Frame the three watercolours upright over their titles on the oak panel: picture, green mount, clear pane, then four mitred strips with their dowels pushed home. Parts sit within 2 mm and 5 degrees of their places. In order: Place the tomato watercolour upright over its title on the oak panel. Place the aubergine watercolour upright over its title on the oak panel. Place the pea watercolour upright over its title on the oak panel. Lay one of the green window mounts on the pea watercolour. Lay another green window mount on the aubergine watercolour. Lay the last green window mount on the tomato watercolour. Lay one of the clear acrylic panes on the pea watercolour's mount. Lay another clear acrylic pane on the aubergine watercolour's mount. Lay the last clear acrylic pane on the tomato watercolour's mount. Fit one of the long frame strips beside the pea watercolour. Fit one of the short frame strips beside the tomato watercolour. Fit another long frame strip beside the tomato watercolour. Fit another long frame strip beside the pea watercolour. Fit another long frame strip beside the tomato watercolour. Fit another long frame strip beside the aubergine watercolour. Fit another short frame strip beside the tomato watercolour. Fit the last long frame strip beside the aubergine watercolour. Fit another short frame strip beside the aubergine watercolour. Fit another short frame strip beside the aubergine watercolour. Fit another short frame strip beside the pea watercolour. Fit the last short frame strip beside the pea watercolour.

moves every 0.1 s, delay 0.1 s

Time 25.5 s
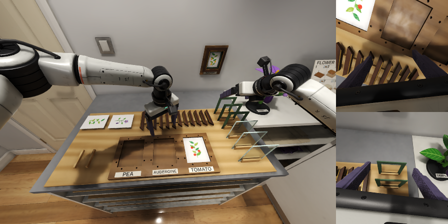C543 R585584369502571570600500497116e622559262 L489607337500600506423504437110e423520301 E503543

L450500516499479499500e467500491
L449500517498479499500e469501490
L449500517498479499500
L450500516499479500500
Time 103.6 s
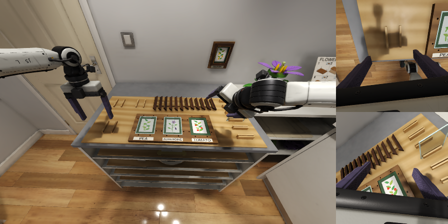C543 R564584354502572570583538458116e621515264 L416597343501599490600500506115e387517281 E503543

R534491504499477477500e516506478
R540496503499481481500e519514475
R546501501500485485500e520519471
R550506499500489489500
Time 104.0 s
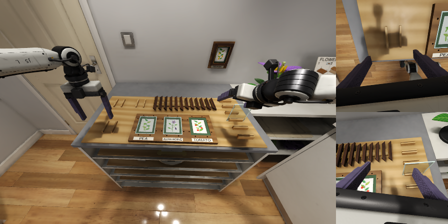C543 R581582355502572570598511486116e629520252 L416597343501599490600500506115e387517281 E503543

R546508499499492492500
R539508499500493493500e510515479
R525508499500496495500e506513488
R513507499500498498500
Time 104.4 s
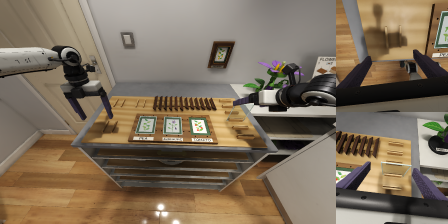C543 R598586354502572569600501496116e633527243 L416597343501599490600500506115e387517281 E503543

hold
R501501500
hold
hold
R500504502500500499496
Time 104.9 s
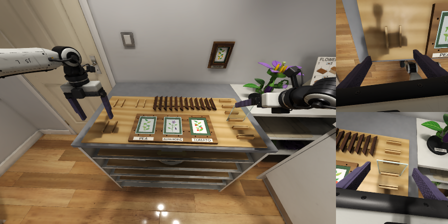C543 R599587354502572569600500497116e634528242 L416597343501599490600500506115e387517281 E503543

R500509505
R500515508
R500519510
R500518510
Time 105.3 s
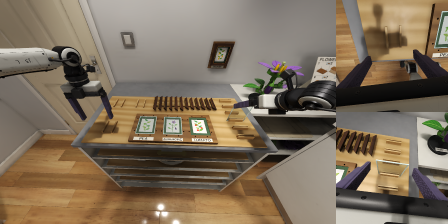C543 R599592357502572569600500497112e633528246 L416597343501599490600500506115e387517281 E503543

R500515509500501500500
R500509506
R500505503
hold
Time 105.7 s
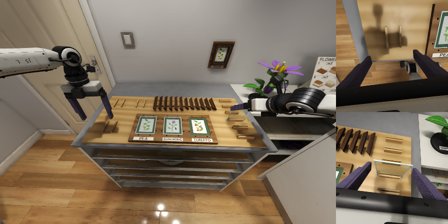C543 R599597360503572569600500496112e631529250 L416597343501599490600500506115e387517281 E503543

hold
R500500500500500500478
hold
hold
hold
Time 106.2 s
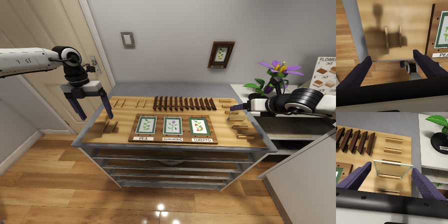C543 R599598360503572569600500496100e631529250 L416597343501599490600500506115e387517281 E503543

hold
hold
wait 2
R500494500
R499487500
